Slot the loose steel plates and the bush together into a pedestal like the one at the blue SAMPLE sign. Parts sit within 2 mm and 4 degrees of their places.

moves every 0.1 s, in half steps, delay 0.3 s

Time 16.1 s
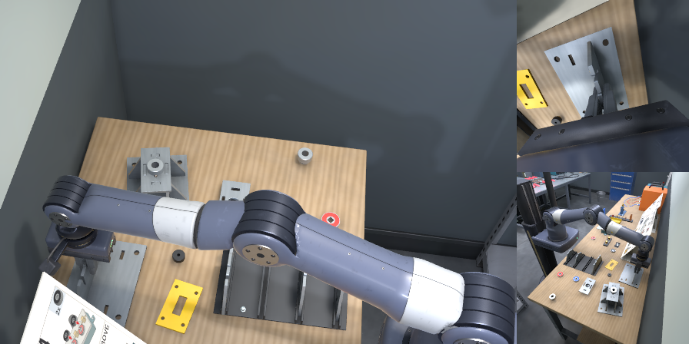C554 R436811413500600500401500515006e517736393

R503498500
hold
hold
hold
hold
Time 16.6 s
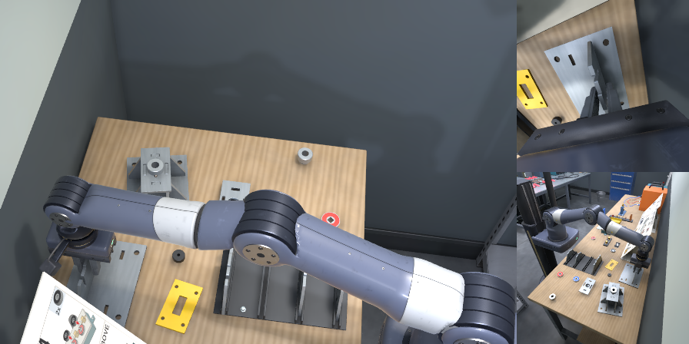C554 R436811413500600500401500515025e517736393

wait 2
R500470500
R503440500
R516418500
R531418500
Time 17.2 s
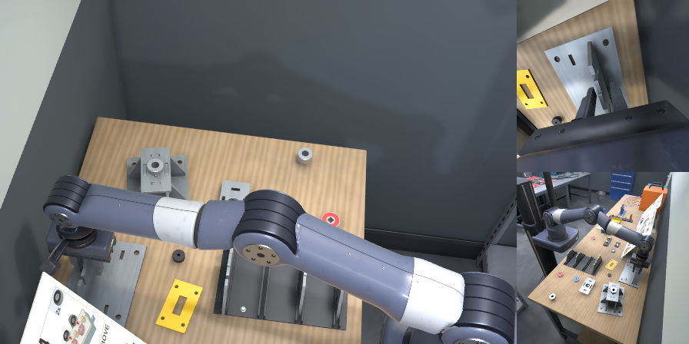C554 R436809413500600500401500515028e517735393

R556440503500498500500
R580470502
R594486504
R601492502498498499500
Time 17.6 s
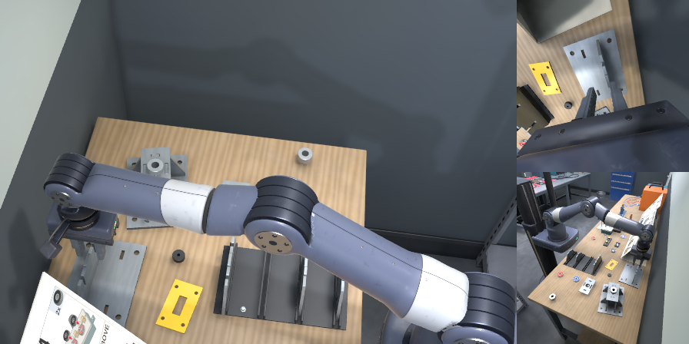C554 R443793413500600500401499514028e524720392

R604496502
R602498503
R604496505
R604496502500498500500
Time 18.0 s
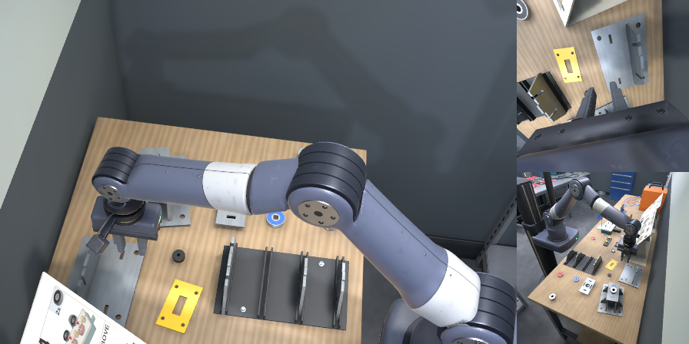C554 R464792414500600500401500513028e538700391

R602496503
R602498503
R591506501500498497500
R575516501
